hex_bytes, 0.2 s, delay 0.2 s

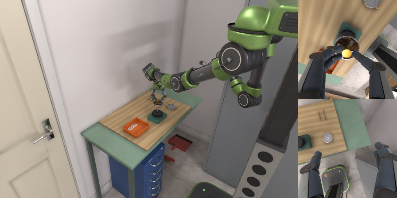R 391 660 1341, -29 85 44, 75 -8 66, 126, tips 0 -75 146, 12 74 147, -12 74 147. L 83 763 1204, 0 100 0, 97 0 -24, 22, tips 0 20 145, 12 -19 147, -12 -19 147. Base. Camera 1795, 1 53 85, 100 -2 0

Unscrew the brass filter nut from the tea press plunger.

80080080080080080000080080080080080080080080080080B8037FF7FD7FB78FF81800800800800800800800800800800800800
